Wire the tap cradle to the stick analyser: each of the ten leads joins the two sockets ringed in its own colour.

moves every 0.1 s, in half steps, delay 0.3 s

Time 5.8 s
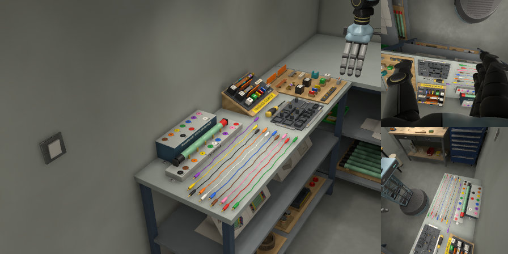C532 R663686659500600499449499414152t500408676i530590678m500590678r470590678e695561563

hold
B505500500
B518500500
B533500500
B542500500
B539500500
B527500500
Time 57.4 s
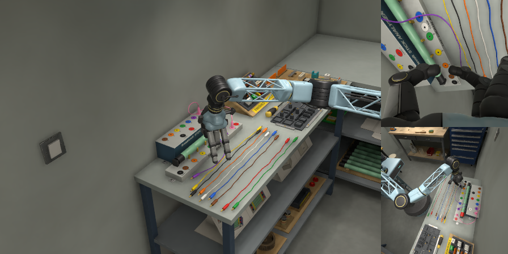C532 R501743612483597519532524409016t500479657i530625657m500519660r470624657e622703629

R472522459476560500500
R471530461478560498500
R473536465480560496500
R476542472480560494500
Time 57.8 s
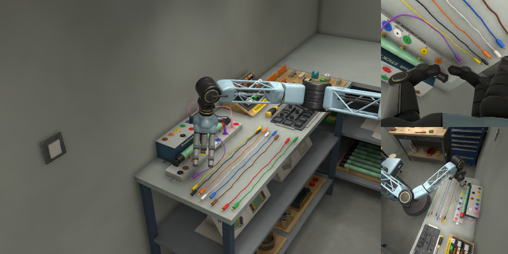C532 R494746603488599506492505400016t500479657i530625657m500519660r470624657e614703624

R484544478482556494500e481538470
R489538487486546495500
R497532494492530497500
R496530496
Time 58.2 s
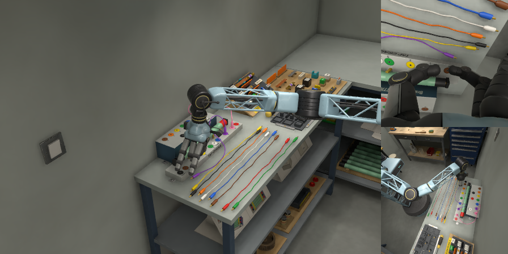C532 R489754596492600495450492414016t500479657i530625657m500519660r470624657e607708617

R498526498e504500504
hold
R502500500
hold
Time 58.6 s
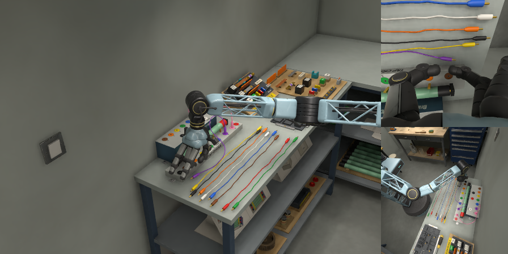C532 R488761594493599492435489424016t500479657i530625657m500519660r470624657e605714613

hold
hold
R500514500
R500530500
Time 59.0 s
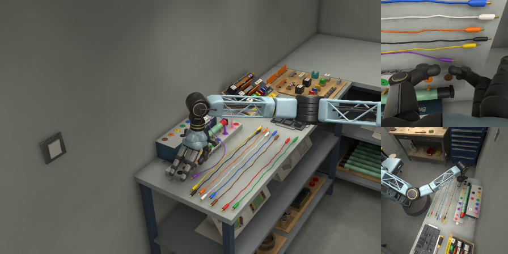C532 R488762594493599492436489424016t500479657i530625657m500519660r470624657e606713614

R500542500e506506503
R502540498e505492509
R502532500
R502524500
R500516500
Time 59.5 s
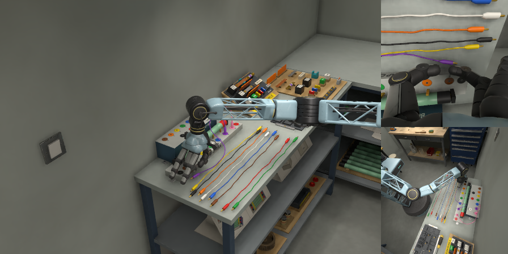C532 R488767594493599492436489424016t500479657i530625657m500519660r470624657e606714614

R498508498
R491502489
R484502478
R478502474
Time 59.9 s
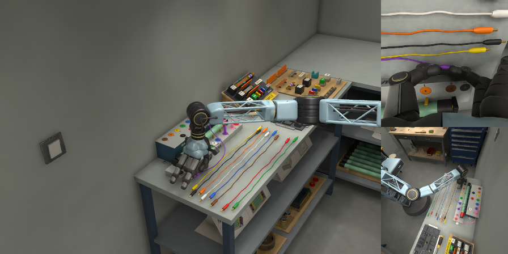C532 R488772594493599492436489424016t500479657i530625657m500519660r470624657e607714615

R476502474m500501501
R476500472t500500501
R476500472
R476502472m500502501
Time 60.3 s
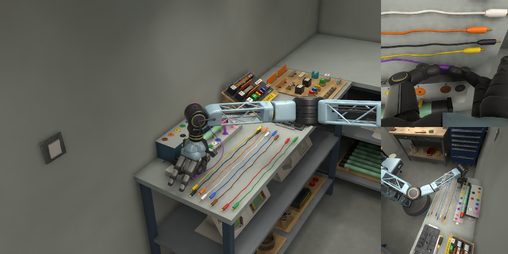C532 R485772591493599492436489424016t500479657i530625657m500518659r470624657e604714613

R476502474
R476502472t500499501
R476502472
R478502472
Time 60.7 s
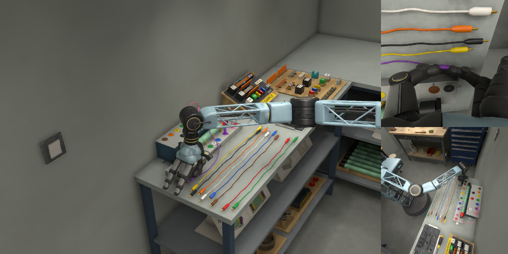C532 R481772585493599492436489424016t500479658i530625657m500519660r470624657e599712608

R478502474
R476502474
R478502474
R486502483
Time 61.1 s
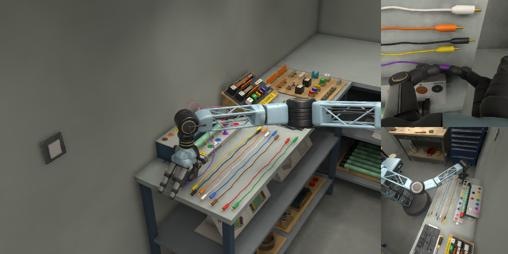C532 R476772580493599492436489424017t500479658i530625657m500520660r470624657e595711604

R495500493m500500501
R500494502e500502500
R502484504e502500502
R504468504m500499500e501492506
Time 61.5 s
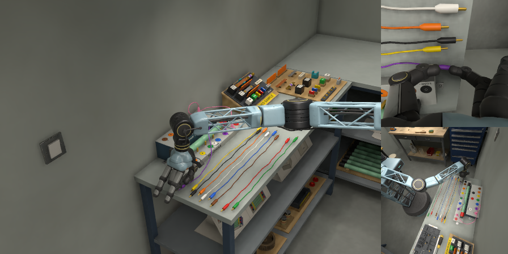C532 R472772575493599492436490424017t500479658i530625657m500520660r470624657e591709600

R504460502t500501499m500499499
R502468502
R500484500
hold
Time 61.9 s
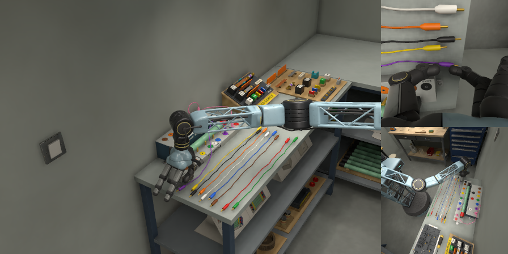C532 R472769575493599492436489424018t500478659i530625657m500520661r470624657e591709600

hold
R500498498502490500500
R500498498502476502500
R500498498502462502500
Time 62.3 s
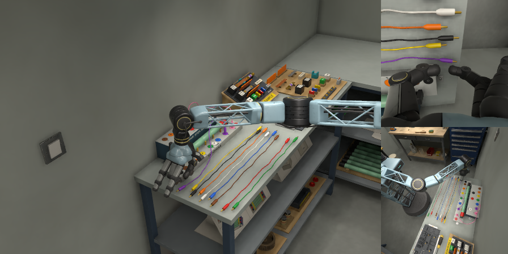C532 R473765575493599492436489424016t500479658i530625657m500519660r470624657e591707601

R502498500502454502500
R500496498504448502500
R500496498504446504500
R500496498504446504500
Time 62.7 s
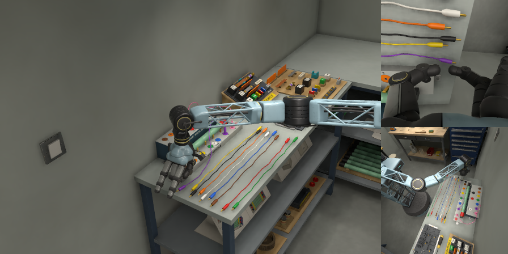C532 R473765575493599492448490415016t500479658i530625657m500519660r470624657e591706601

R502498500504448502500e500498500
R502498498504448502500
R500500498504448502500
R500498498504448500500
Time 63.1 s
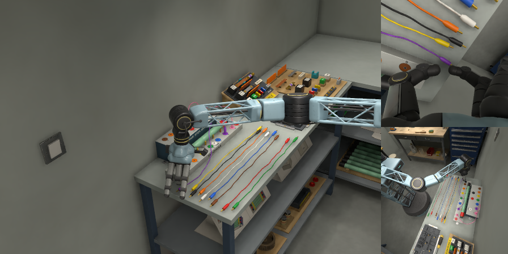C532 R473764575493599492483491402016t500479658i530625657m500519660r470624657e591704602

R502498500504448500500
R500496498502448500500
R500496498502448500500
R500496498504448498500e489492489
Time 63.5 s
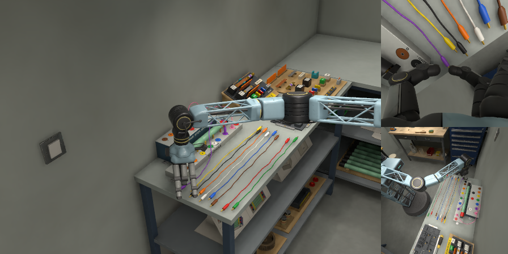C532 R473764575495600493520494402016t500479658i530625657m500519660r470624657e590702601

R500498498504448496500
R500498500503458494500
R500498500503468494500
R500496498503480494500
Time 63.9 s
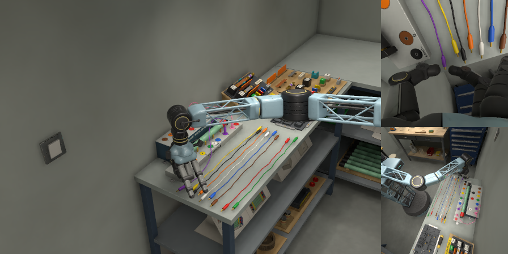C532 R473763574497600494555496416016t500479658i530625657m500519660r470624657e589700600

R500496498503490494500
R500498500502496496500
hold
hold
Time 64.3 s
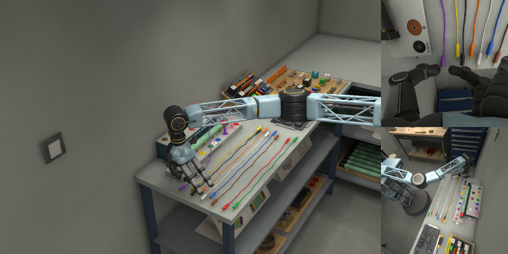C532 R473763574502600495574495433016t500479658i530625657m500519660r470624657e586698597

hold
hold
R500514500500504500500
R500528500500506500500
R500542500500508500500
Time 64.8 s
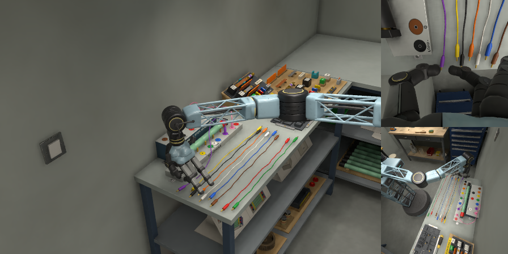C532 R473763574504600496575495434016t500479658i530625657m500519660r470624657e585697596

R498542500500506500500
R498538500500504500500
R500528500
R502518500
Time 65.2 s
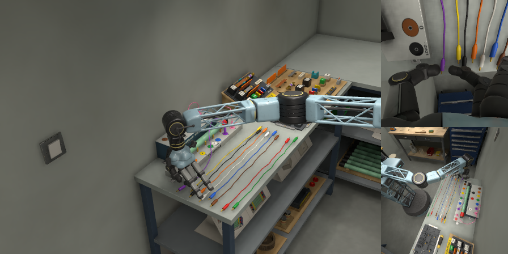C532 R473769574504600496572495431016t500479658i530625657m500519660r470624657e585699595

R502510502
hold
hold
hold
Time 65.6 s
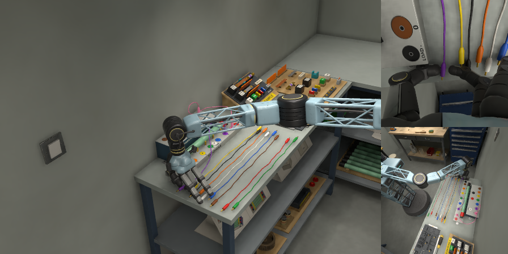C532 R473774574504600496571494430016t500479658i530625657m500519660r470624657e585702594

R500502500
hold
R500504500
hold
Rt500500501
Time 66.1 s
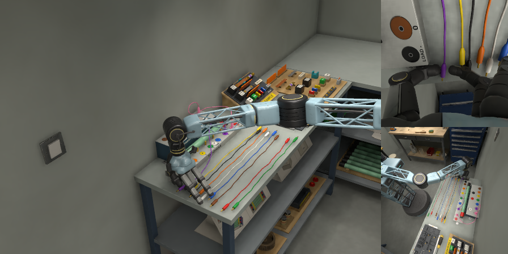C532 R473775574504600496571494430016t500479658i530625657m500519660r470624657e585702594

hold
Ri500499501
Rt500499501
Rt500500501m500499500
R500500500t500504501m500496500
R500496498t500504500m500495500
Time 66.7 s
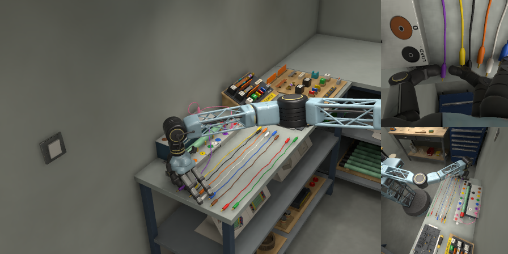C532 R473775574504600496571494430016t500479658i530625656m500519660r470624657e585702594

Rt500505500m500495500
Rt500504500m500495500
Rt500504500m500495500
Rt500500499m500498498
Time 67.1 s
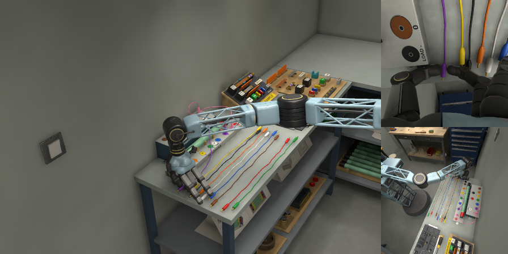C532 R473774574504600496571494430009t500482658i530625657m500515660r470624657e585702594

Rt500501498i500498501m500495497r500497502
Rt500503498i500497502m500493497r500496504
R500492502i500496503m500494498r500495504
R500484500i500495504m500495498
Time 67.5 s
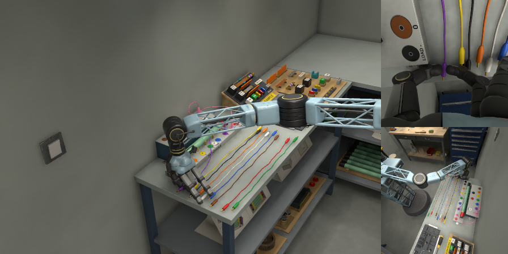C532 R473774574504600496571495430005t500484658i530624657m500513660r470624657e585702594

R500470500r500499501
R502456500t500504498i500496503m500494497e501486506
R500460500t500505497i500497503m500493496r500504496
R500480500
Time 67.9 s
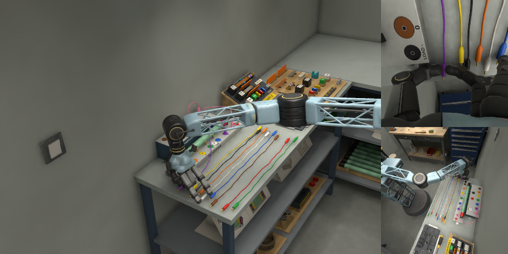C532 R473772574504600496571495430004t500484658i530619661m500511660r470615665e585701594

Rt500506497i500497502m500492495r500499500
Ri500497502m500491495r500495504
R502498500
R509484511504500502500t500507496i500498501m500489494r500495504
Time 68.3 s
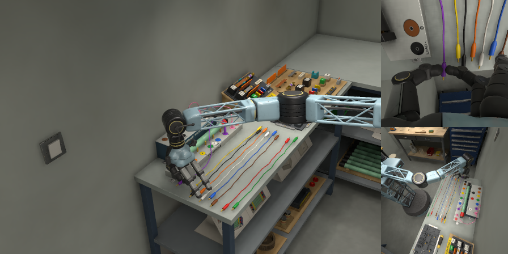C532 R473766574504600496571495430004t500484658i530617664m500511660r470618662e585699595

R522462528509500507500
R541444552515500511500t500508496i500497502m500488493r500497502
R560440574521500516500
R570444589524498520500t500509495i500498502m500486492r500497502e593484603
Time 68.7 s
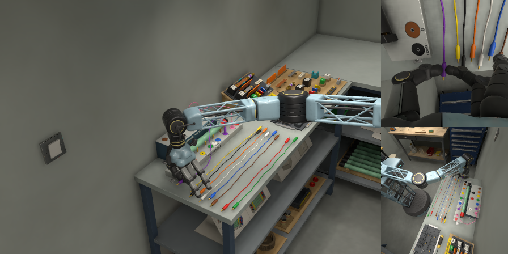C532 R474765575503600498571497430004t500484658i530613666m500511660r470613666e585698596

R575444597528496521500e601480600
R579446600528496521500t500510494i500498502m500485491r500497501e604478592
R579448602530496519500i500497501m500484490r500498501e609474584
R579452604530494519500t500511494i500499501m500483490r500498501e612474576
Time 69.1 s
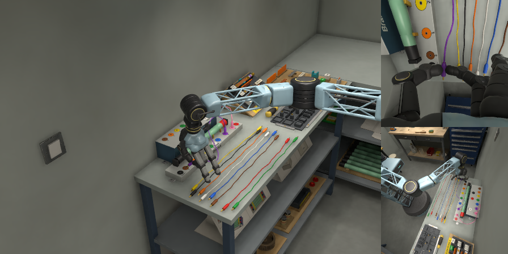C532 R486753591490599514571517432004t500484658i530611668m500512660r470611668e600694614

R577452605531494517500t500511493i500499500m500482489e612470568
R577456605531492517500t500512493i500498501r500498501e613472561
R577456607531492515500e618470555
R577456607531490515500t500512492i500497501m500480487r500498502e618474547
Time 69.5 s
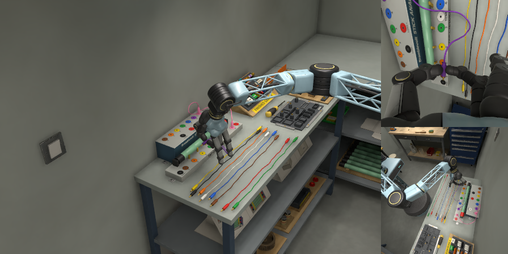C532 R501742612474591533569541441003t500485658i530609669m500512660r470608669e622689632

R577456607531490513500e623472541
R575456607533490513500t500513492i500498501m500479487r500497502e621474533
R574460609533490511500t500514491i500498501m500478486e620478529
R572458611533488509500e619474521
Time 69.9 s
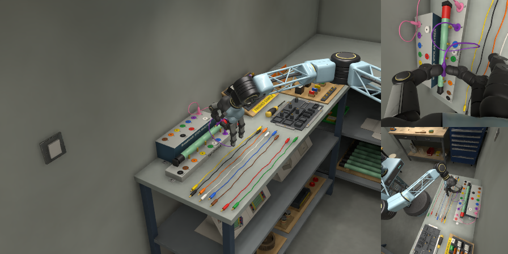C532 R517732635462578550566561456003t500485658i530605671m500512660r470606670e647684644

R572460613534488505500i500498502m500477485r500498501e619476515
R570458613536488503500
R568460613536488503500t500515490i500497502m500476484r500497501
R566462614534488501500t500516490m500475483r500497501e605478495
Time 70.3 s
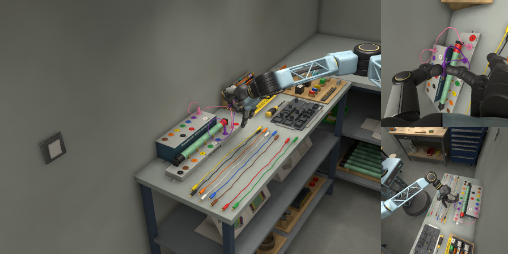C532 R531724657452561563564573477003t500485658i530603672m500512661r470603672e671678649

R564460618534488497500e597480495
R559458620535488493500t500517489i500498501m500474482r500498501e587474490
R555456620535488493500e575468489
R545466623533490491500t500517488i500497501m500473480r500498501e551480491
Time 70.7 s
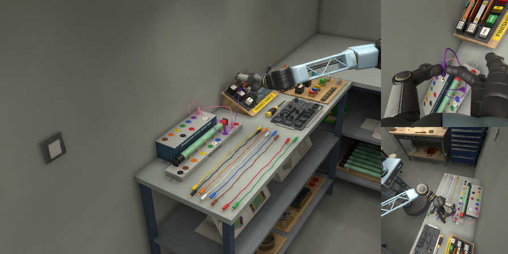C532 R545715681446544572564577501003t500485658i530600674m500512661r470600674e694673650

R528460629533490489500e533476493
R490476608534490485500t500518487i500497501m500472479r500497501e488488501
R437494571534492483500e435502510
R390518518532492483500e388520516
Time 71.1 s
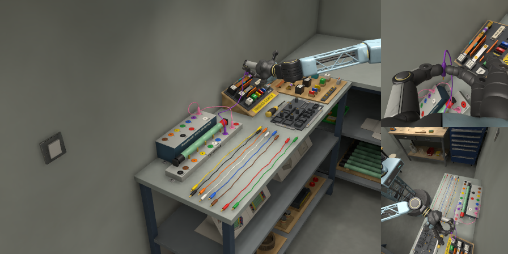C532 R555706706442530576568569524003t500485658i530598675m500512661r470598674e708667648

R372534474530494481500e374526513
R375542444530494481500e369524506
R380544429530496479500e374518499
R383548423528496478500i500499501r500499501
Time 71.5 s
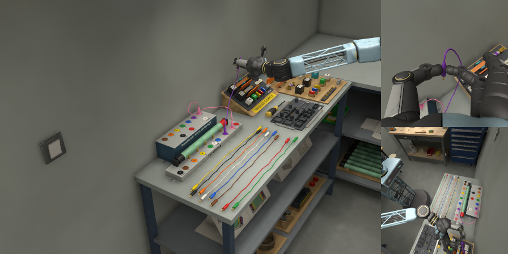C532 R541706718440519578573553543003t500485658i530596675m500512661r470595675e698667649

R387550421528496476500
R393552422526496474500
R395556420524496474500e372514472
R399560418524496474500e377522467
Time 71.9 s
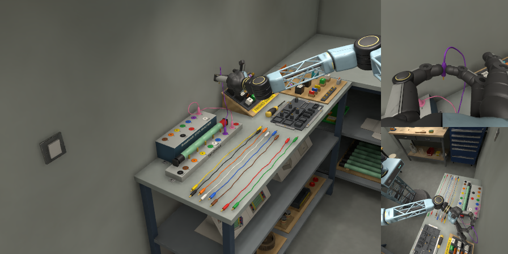C532 R518715705440512579578531555003t500485658i530596676m500512661r470595676e673670649

R403566419525498472500
R418566428520498474500
R437556444516498479500
R463546465509498487500
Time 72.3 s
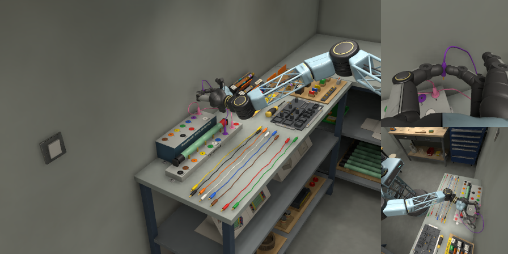C532 R497727689439509579579505561003t500485658i530595676m500512661r470595676e647673644

R480536480
R491522489e490522495
R496508496t500519487m500470478
hold
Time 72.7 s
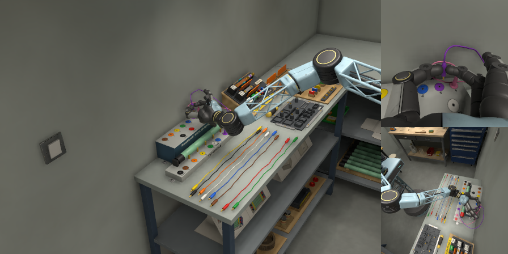C532 R485738678439509579578489561003t500485658i530595676m500512661r470594676e629678637

hold
hold
hold
R502506500
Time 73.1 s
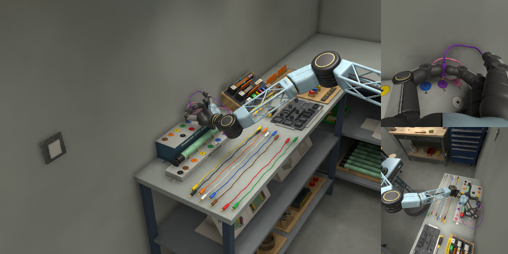C532 R484740678439509579578489561003t500485659i530595676m500511661r470594676e628680636

R502514500
R502518500
R500514498
R500510498
R500508500
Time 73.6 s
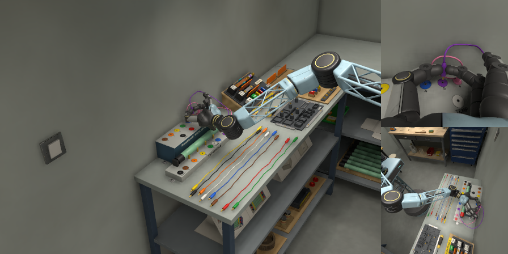C532 R484742678439509579578489561003t500485659i530595676m500511661r470594676e628681636

R500508500
R500506500
R500504500
hold
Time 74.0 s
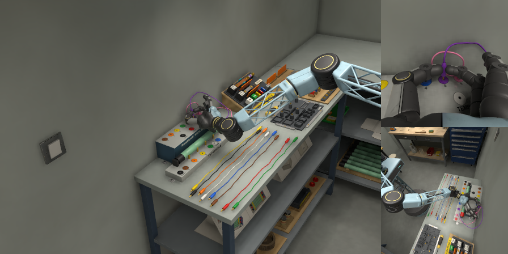C532 R484744678439509579578489561003t500485659i530595676m500511661r470594676e628683636

hold
R500508500
R500512500
R500516500
R500520500
R500520500
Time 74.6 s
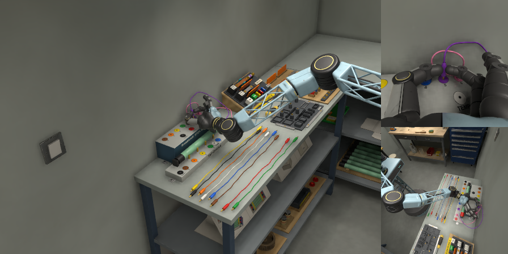C532 R485745678439509579578489561003t500485659i530595676m500512661r470594676e628683636

R500516500
R500514500
hold
hold
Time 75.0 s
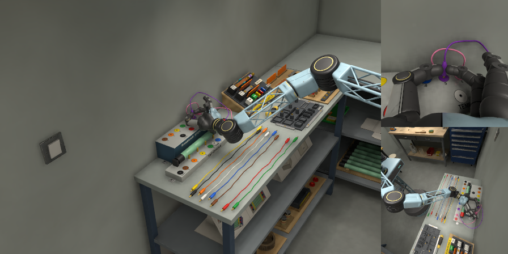C532 R485746677439509579578488561003t500486658i530595676m500512661r470595676e627684635

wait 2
R500508500t500516489i500502499m500472480r500503499
R500504500t500507494i500514492m500485489r500506497
Rt500496499i500523486m500502497r500517490
Rt500493500i500521486m500508499r500519488
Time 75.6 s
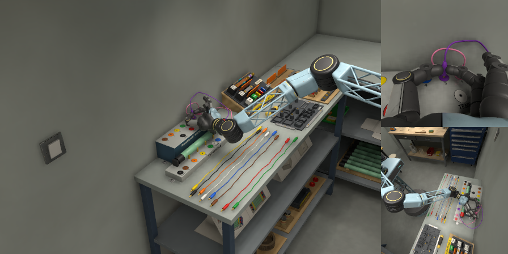C532 R485746677439509579578488561003t500486658i530595676m500512661r470595676e627684635

Rt500492501i500515489m500509500r500517489
R500500502500502502500t500494501i500510492m500508501r500515489
R502496504496506500500t500497500m500503500r500513490
R502492504492508495500t500499500m500499500r500512490
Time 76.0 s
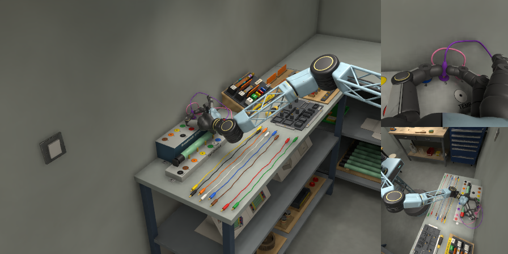C532 R484747677439509579578488561008t500483657i530615665m500514659r470608669e627684635

R502488504491510493500r500509492
R502486504491510493500m500499500r500501499
R501488506489510493500r500497503
R500488504489510493500
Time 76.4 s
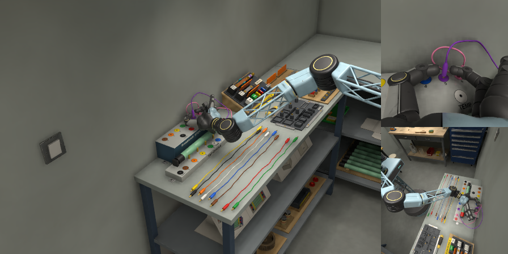C532 R484746678442512580580489559020t500478658i530624657m500521660r470626656e626683635

R500492502r500499501
Rr500499501
R500500500500500498500
hold
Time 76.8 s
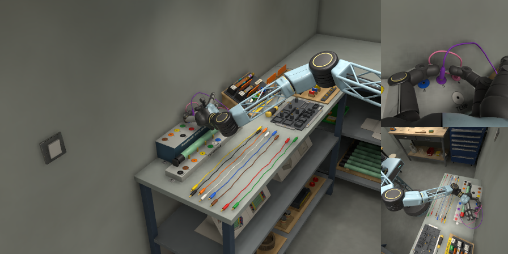C532 R485744679448521583583489555019t500477658i530624657m500520660r470626656e625679634

hold
hold
hold
Rt500504500m500497500
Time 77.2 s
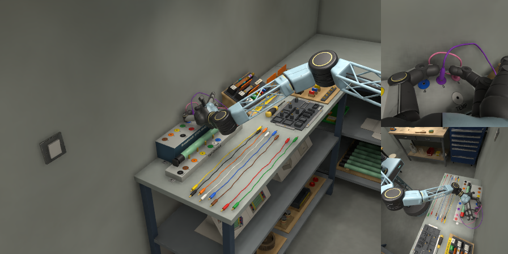C532 R485743679449522583583488554019t500477658i530624657m500520660r470625657e624678634

Rt500505500m500495500
Rt500505500
Rt500504500m500495500
Rt500503500m500495500
Rt500503500m500495500
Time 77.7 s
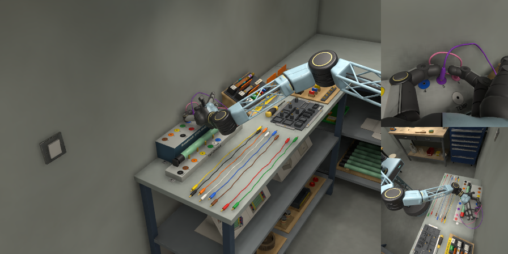C532 R485743679449522583583488554012t500481658i530624657m500517660r470625657e624678634

Rt500502498i500499501m500495497r500499501
Rt500509494i500494505m500485491r500496503
Rt500515490i500493506m500476484r500492506
Rt500517490i500492506m500475483r500493506
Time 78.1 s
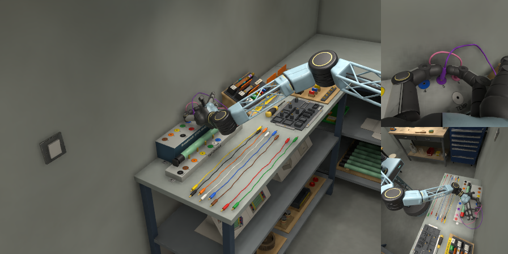C532 R485743679449522583583488554006t500483659i530624657m500513661r470625657e624678634

R500500502498500500500i500492506m500475483r500492506
R500502504494500497500t500517490i500492506m500474482r500492506
R500506504494500495500t500517489i500492505r500492506
R500514502i500492505r500492505
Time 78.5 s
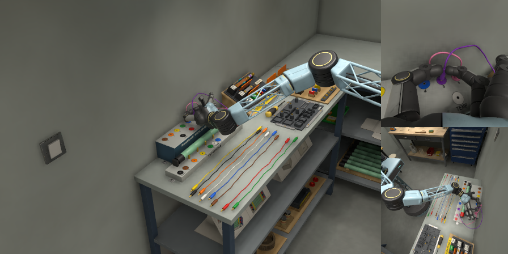C532 R485743679449522583583488554002t500485657i530617663m500511659r470618663e624678634

R500520500498500498500i500492505r500492505
R500522500i500492505m500473482
R500526502i500492504r500494503
R500528502
